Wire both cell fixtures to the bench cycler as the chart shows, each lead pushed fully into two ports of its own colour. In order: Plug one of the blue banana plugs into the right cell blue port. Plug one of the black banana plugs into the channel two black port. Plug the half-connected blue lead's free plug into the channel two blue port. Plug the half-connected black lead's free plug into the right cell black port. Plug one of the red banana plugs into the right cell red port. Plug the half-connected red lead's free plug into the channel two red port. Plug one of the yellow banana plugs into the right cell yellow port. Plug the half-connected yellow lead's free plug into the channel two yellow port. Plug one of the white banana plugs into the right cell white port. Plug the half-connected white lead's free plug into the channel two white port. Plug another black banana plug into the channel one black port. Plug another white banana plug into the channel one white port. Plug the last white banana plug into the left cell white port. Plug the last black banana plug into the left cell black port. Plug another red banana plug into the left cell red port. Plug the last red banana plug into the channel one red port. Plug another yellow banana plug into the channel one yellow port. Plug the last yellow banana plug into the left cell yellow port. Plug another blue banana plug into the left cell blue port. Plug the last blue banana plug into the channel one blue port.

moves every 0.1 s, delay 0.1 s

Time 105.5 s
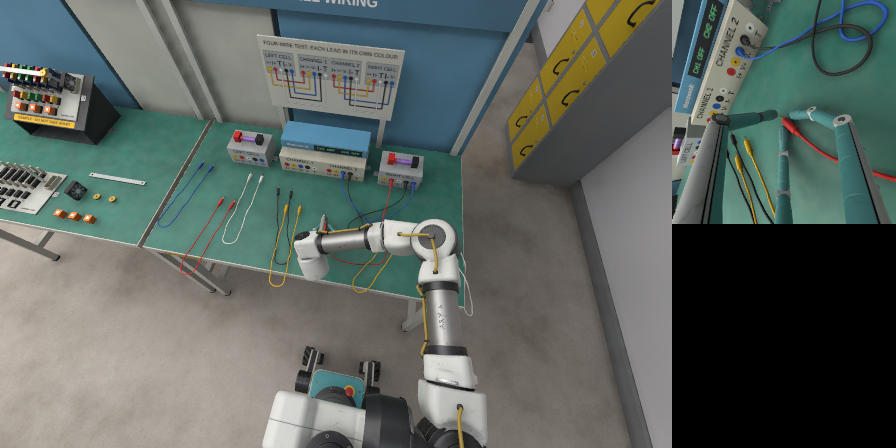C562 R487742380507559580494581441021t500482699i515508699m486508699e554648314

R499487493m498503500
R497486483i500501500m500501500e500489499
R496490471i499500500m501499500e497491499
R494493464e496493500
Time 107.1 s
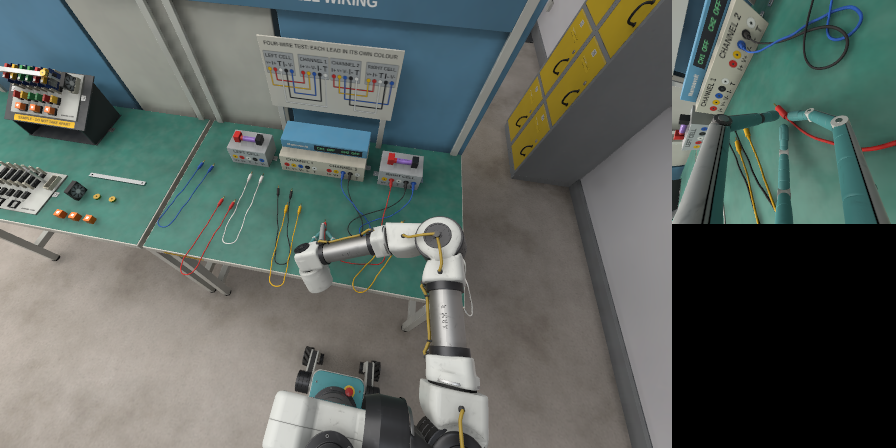C562 R486741371502559581498581441013t500486699i511506699m489506698e556645314

R499505503
Ri502501500
R499502500m498502501
Ri502503501m498503501
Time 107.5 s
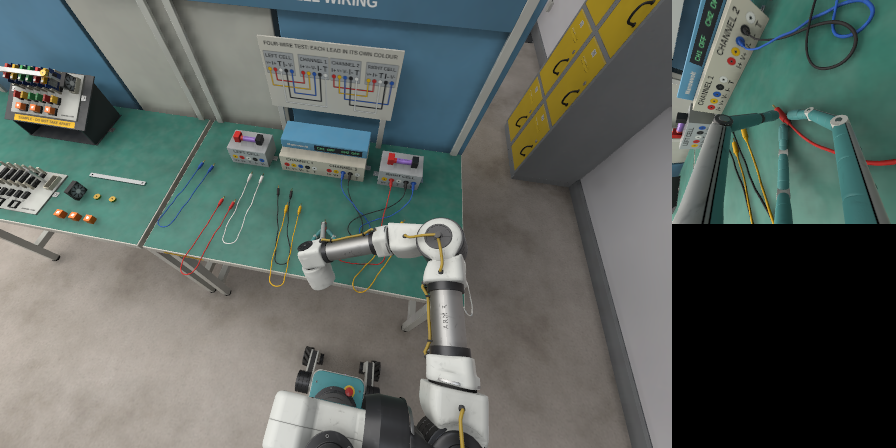C562 R486743374501559581499581441015t500485700i512505699m488505699e557646314

Ri502504501
Rt500503500i499502501m501502501
Rt500503499i498501500m502501500
Rt500503499i497500500m503500500
Rt500503499i496500499m504500499
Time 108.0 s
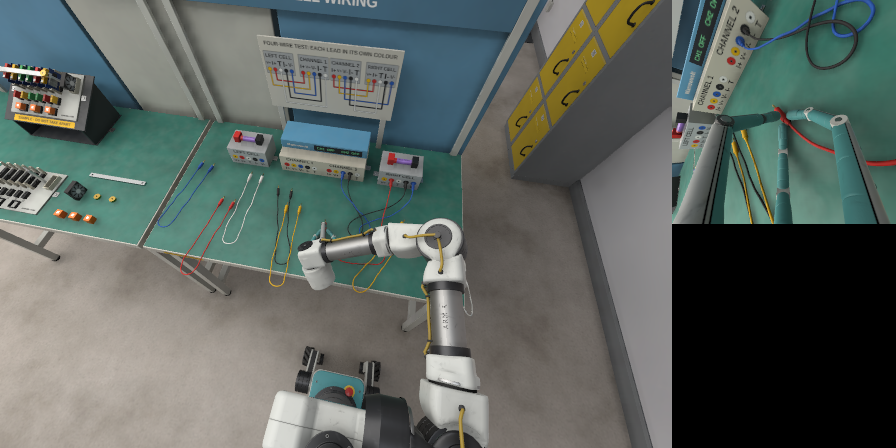C562 R486743374501559581499581441011t500488699i511504699m489504699e557646314

hold
Ri498501500
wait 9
R499499499
R499498499
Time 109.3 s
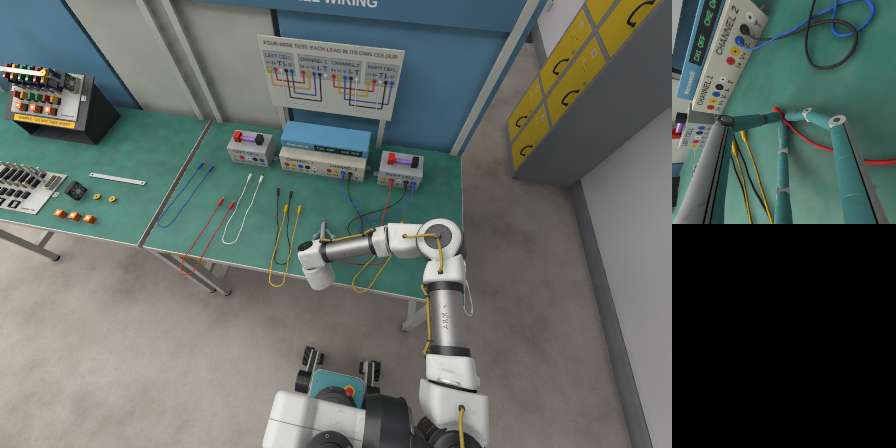C562 R486743374501559581499581441007t500490699i509503698m491503698e557646314

R499497499t500501500
R499495499
R499492499m502500500e500494499
R499489499e500491499
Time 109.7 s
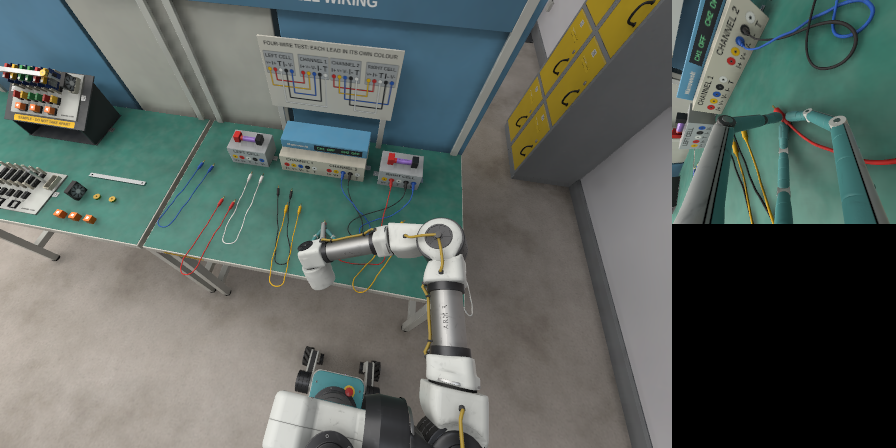C562 R486742373501559581499581441007t500490699i509505699m491504698e557646314

R499484499
R499481499
R499484500
hold
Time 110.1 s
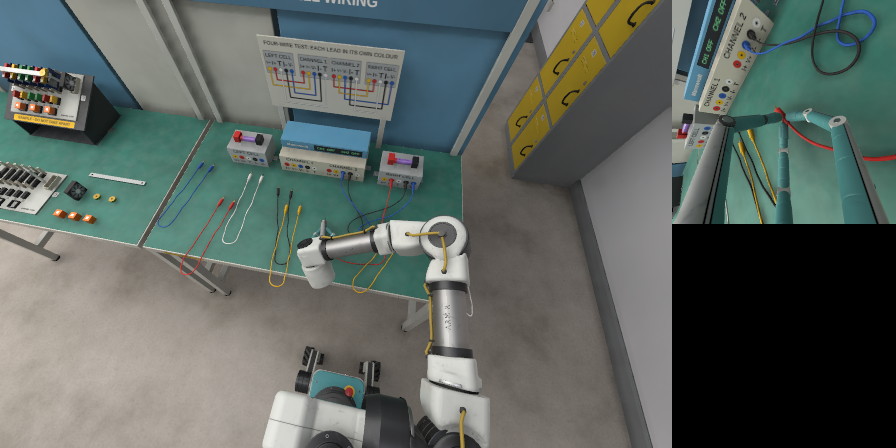C562 R486737373501559581499581441007t500490699i509505699m491504699e558642313

hold
hold
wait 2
R499491510
R498483521
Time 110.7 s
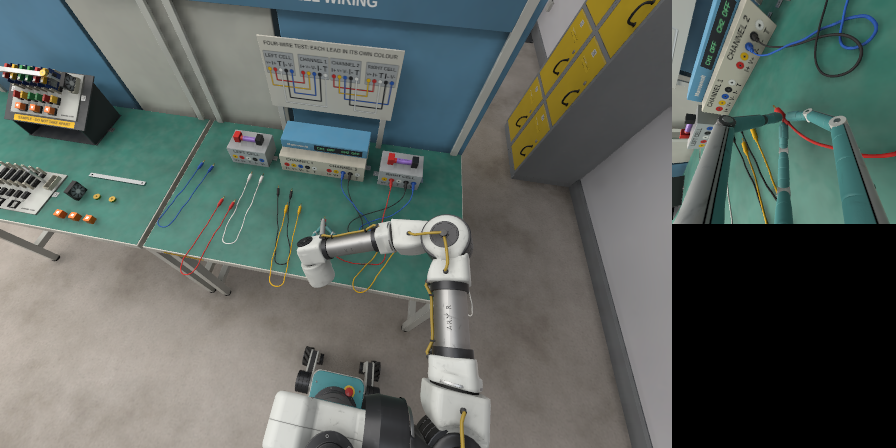C562 R486736374501559581499581441007t500490699i509505699m491504699e558641313

R498478534e501490498
R497479540501501500500e497493499
R497484548502504500500e489499501
R496489554503506499500
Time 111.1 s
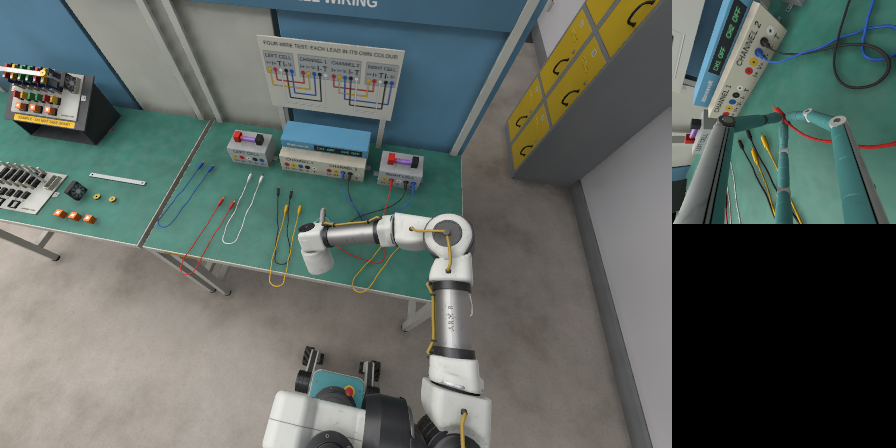C562 R485731383501559581499581441007t500491699i509505699m491504699e558638313

R495494559503508499500
R495496561503509500500
R495497560503509500500
R496498558503508500500
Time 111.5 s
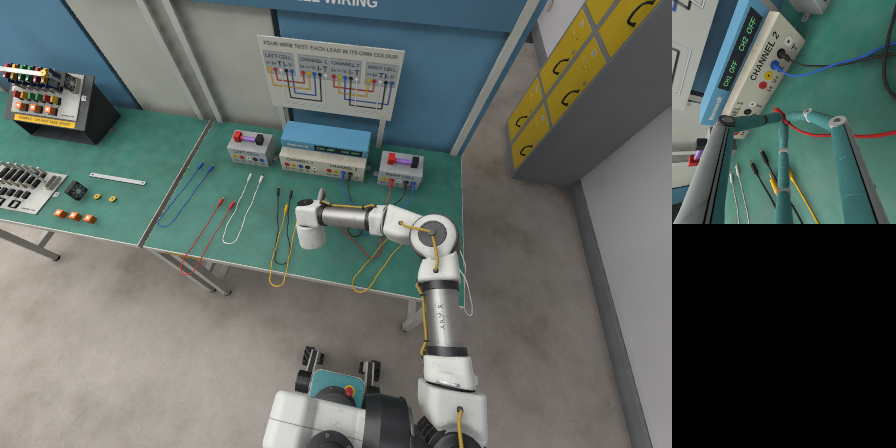C562 R485728400507557582496582443007t500490699i509505699m491505699e551643314

R497503548503506500500
R500510536
R501516524
R502518518
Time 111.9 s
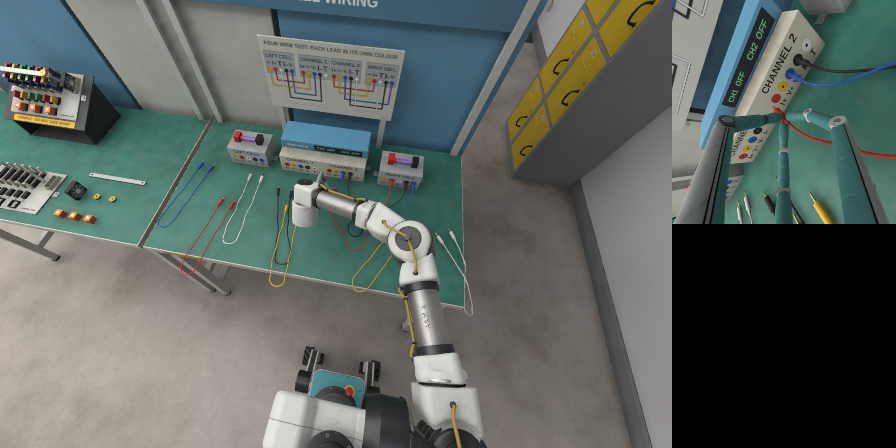C562 R484729420516555582490584446007t500490699i509505699m491505699e540651314

R501513510
R501506505
hold
R500499499500500500500
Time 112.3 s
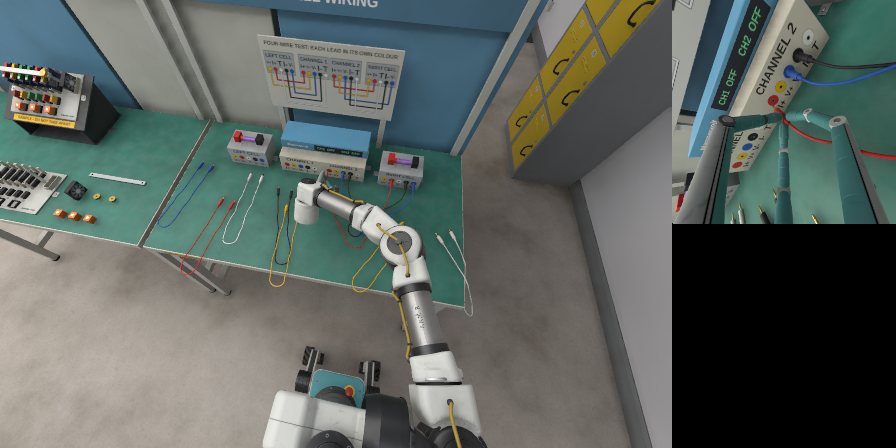C562 R485734425515554582490584446007t500490699i509505699m491505699e538656314

hold
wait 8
R501499499500502500500
R503499499501504500500
R503499501
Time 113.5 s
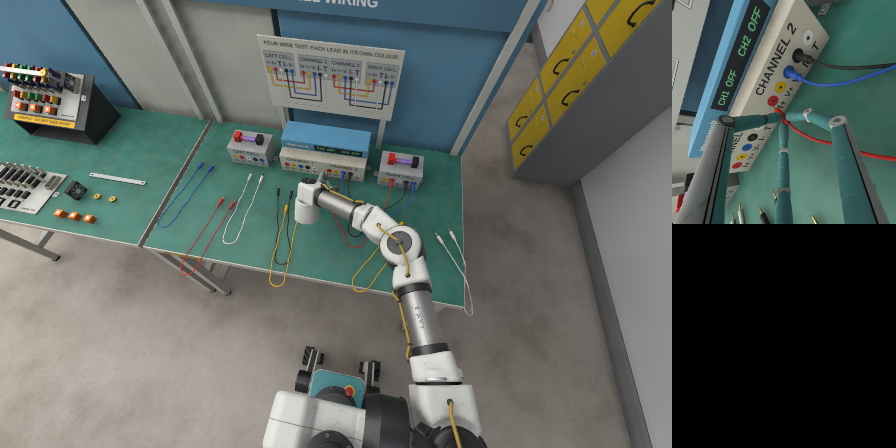C562 R485734425516555582490584446007t500490699i509505699m491505699e537657314

R502499503
R502499506
R501499506
R500499505
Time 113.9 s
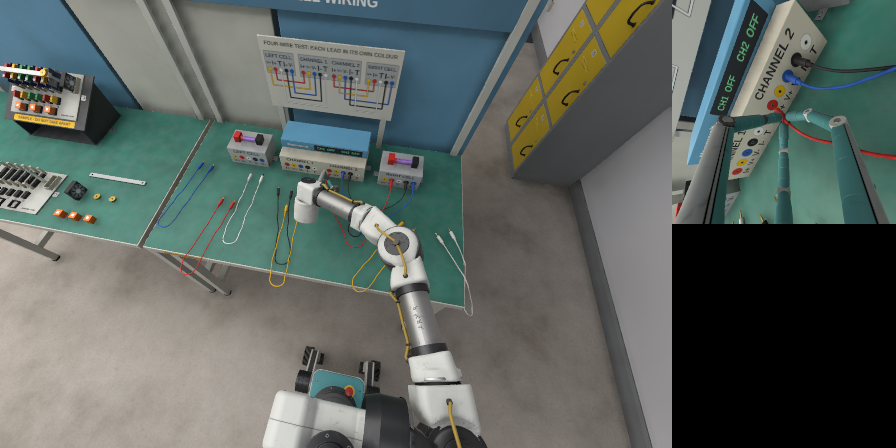C562 R487734427518554582488584447007t500490699i509505699m491505699e536657314

R500498502
hold
hold
hold
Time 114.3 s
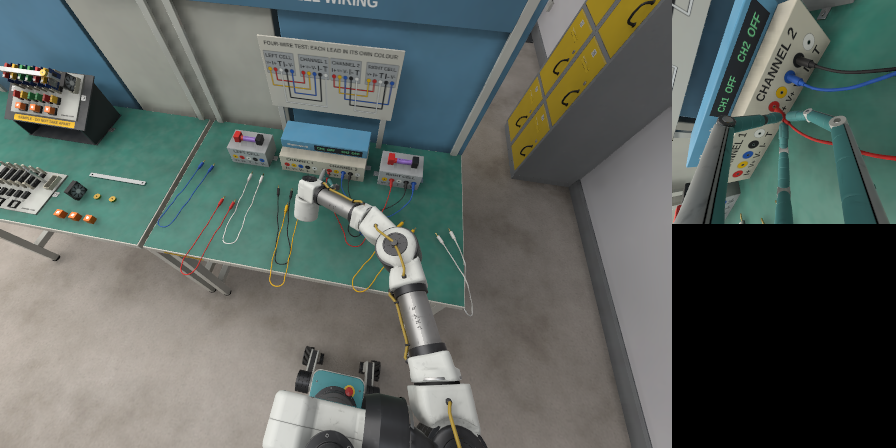C562 R487734428518554582488584447007t500490699i509505699m491505699e535658314

hold
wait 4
R501498503500499500500t500505498i492496497m507496497
R502497506500498500500t500512495i484491493m516491493
R503497508499497500500t500517493i476487489m523487489
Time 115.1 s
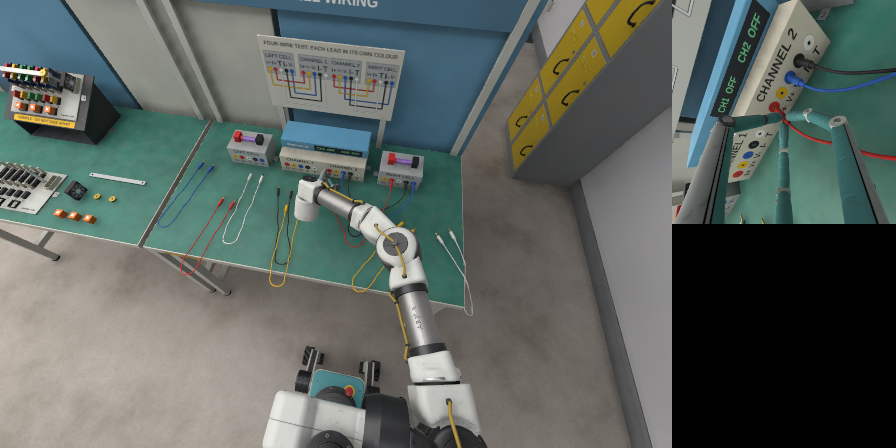C562 R487734428518554582488584447007t500491699i509505699m491505699e536658314

R504497509t500513495i478488490m522488490
R505497510500498499500t500504499i484491494m515491494
R504498509t500505499i484491493m516491493
R505497510t500505498i483490492m517490492
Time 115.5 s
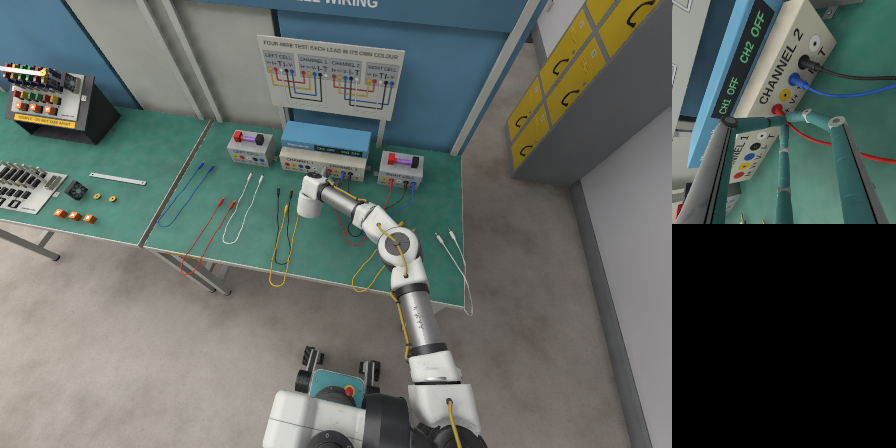C562 R487734431516555582490583446000t500498695i508504698m493505698e536658315

R505498510t500506498i481489491m519488491
hold
hold
hold
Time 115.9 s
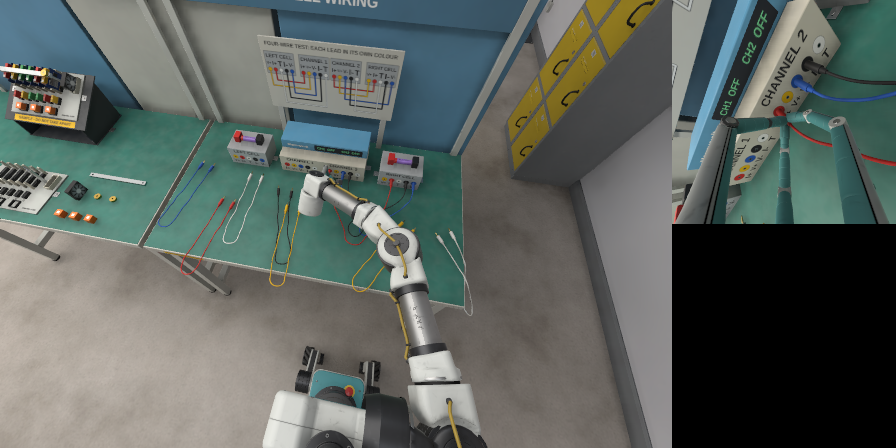C562 R488733433515555582490583446000t500500695i508505698m493506698e536659315

hold
R502498502
R501499499
R500500497
R499500495i480488490m520487490e498498500
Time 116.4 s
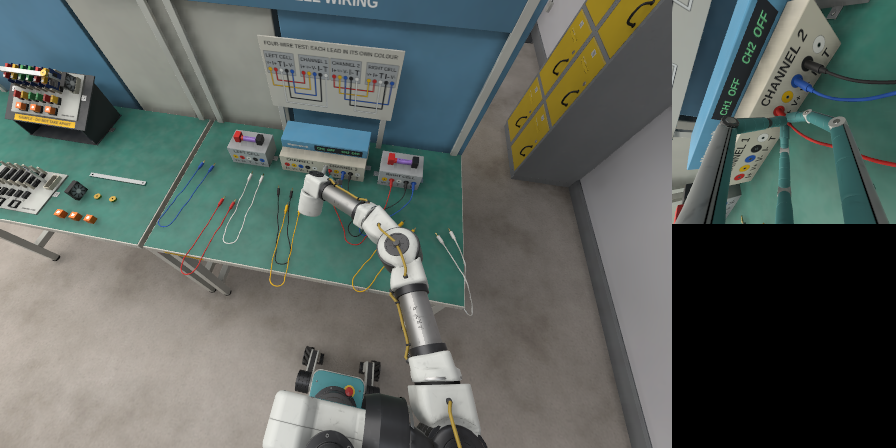C562 R488733432515555582490584446000t500499695i508505698m492505698e536659314

R499500496t500508497i479488490m521488490
Rt500510496i478488489m522488489
Rt500508497i480491491m520491491
Rt500509496i479490490m521490490
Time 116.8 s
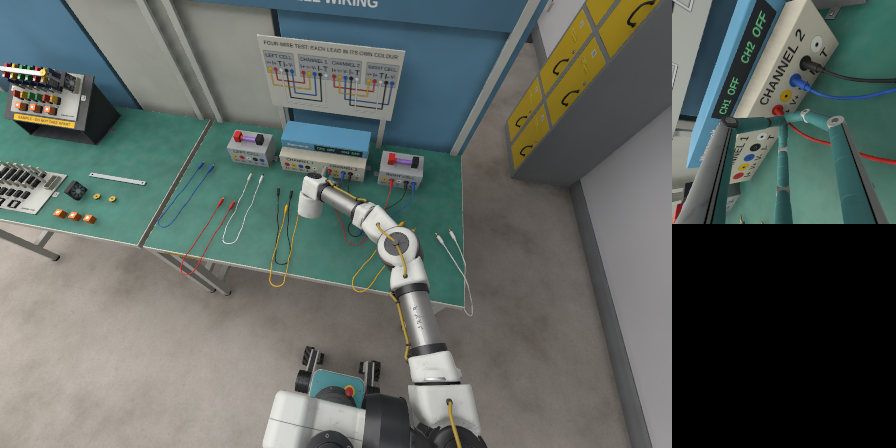C562 R488734431516554583491584447000t500499695i507502697m493502697e536658314

hold
Rt500487504i505505502m495505502
R500499498t500486504i507506502m493506502
R499499497t500488504
R499497496
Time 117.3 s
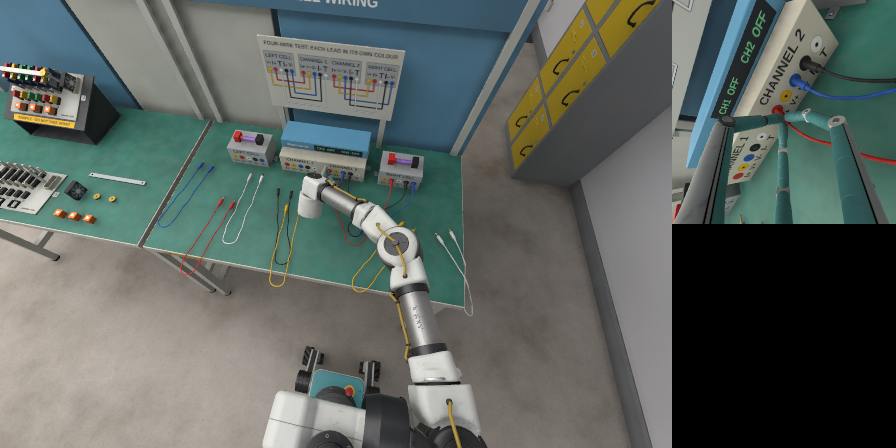C562 R488734431516554582491584446009t500489698i510505699m490505699e536658314

R498492494
R499483489
R501476482500501500500
R513478473500504501500
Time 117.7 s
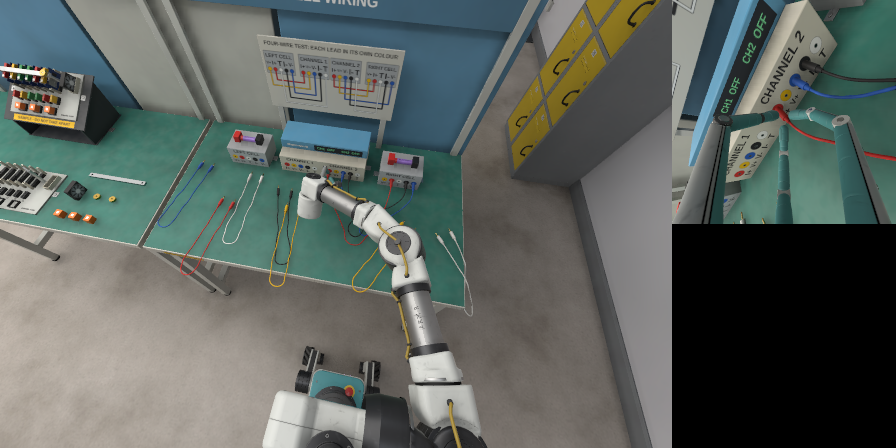C562 R488732429515554583491584446018t500485700i513507699m487508699e538656314

R527486465499508501500
R540496460499511501500
R546500457498513500500e532483498
R548503456498513500500e531485497
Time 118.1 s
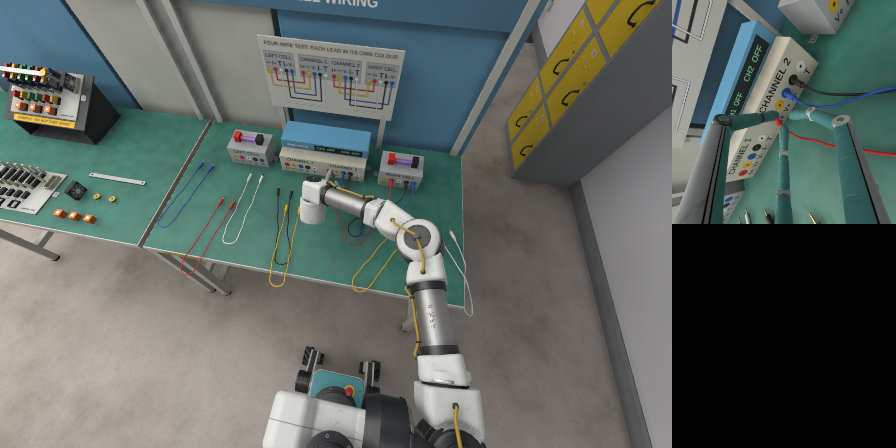C562 R495727419520555581486584447018t500485700i513507699m487508699e547647314

R549503456498514500500
R549504456499514500500
R550504456499514500500
R549504456498514500500
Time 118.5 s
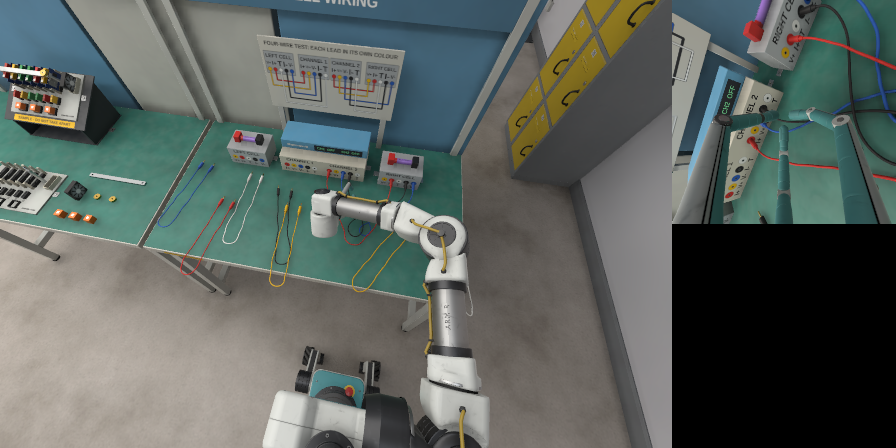C562 R510728406530556577479583448018t500485700i513507699m487508699e559642313

R549503456498514500500e529493493
R549503456498514500500
R549504456498514500500
R548505458498514500500
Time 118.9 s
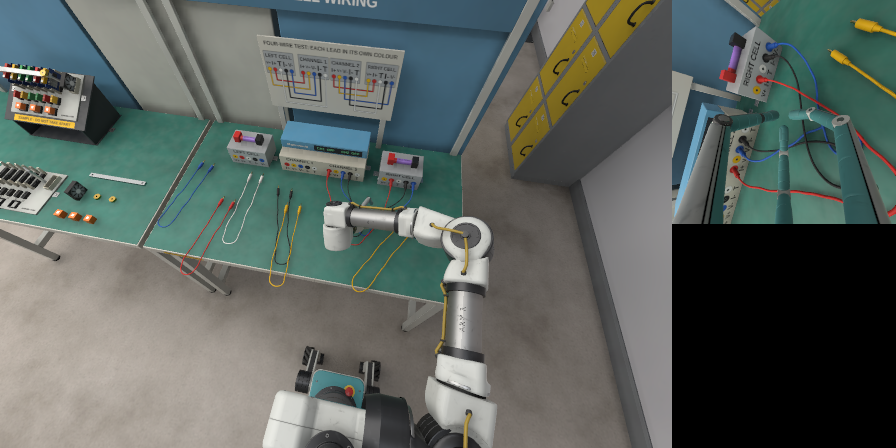C562 R531730389543557570469582452018t500485700i513507699m487508699e570639311

R545507461499513500500
R537515466499510500500e522505493
R528521473
R516518483
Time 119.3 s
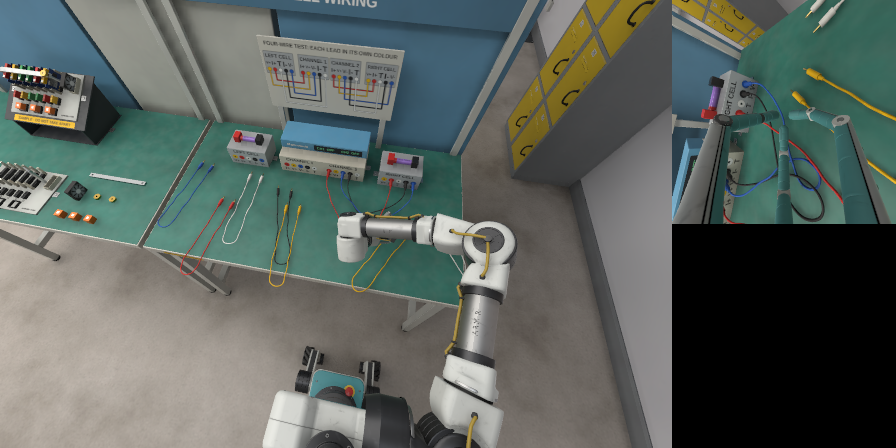C562 R547733375552559562462581455018t500485700i513507699m487508699e580640308

R507510492
hold
hold
hold
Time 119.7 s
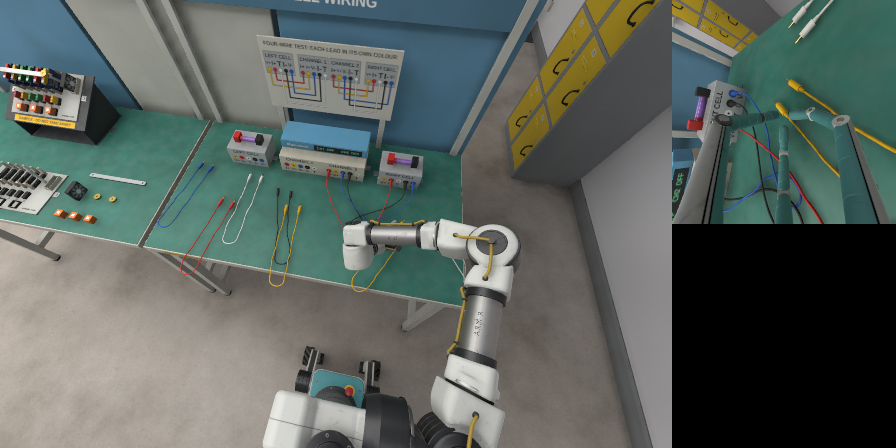C562 R551738371553559561461581456018t500485700i513507699m487508699e582642308

hold
hold
hold
R498498500
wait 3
R503503505500502500500
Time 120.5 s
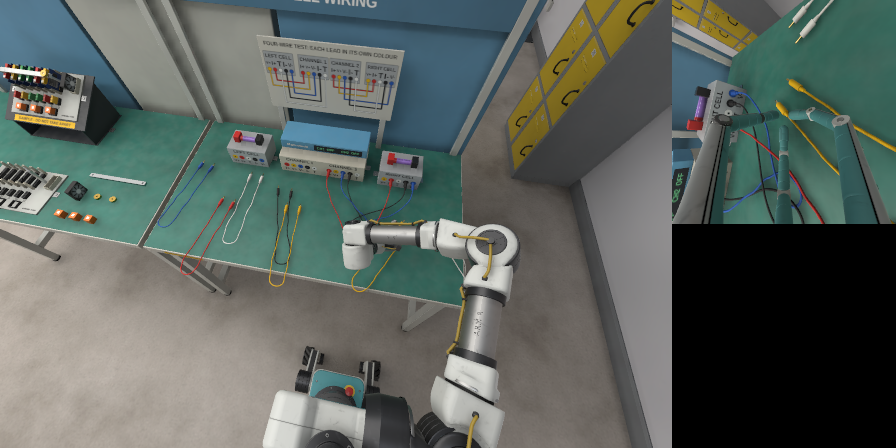C562 R551738372553559561461581456018t500485700i513507699m487508699e582642308

R507508511500504500500
R510512515500505500500
R510512514
R507510509500502499500
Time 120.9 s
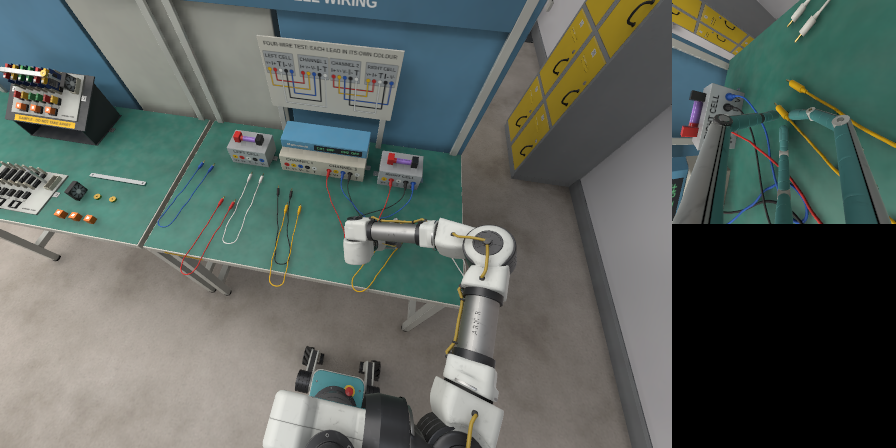C562 R554741375556559558459581457018t500485700i513507699m487508699e581644308

R504508505
hold
hold
hold
